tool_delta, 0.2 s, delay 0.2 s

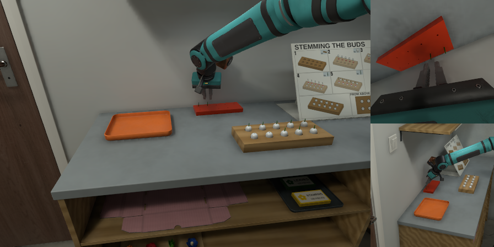R 86 303 899, 10 85 52, -98 0 18, 14. Camera 1155, -1 43 90, 100 3 0

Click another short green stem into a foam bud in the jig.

R502500504
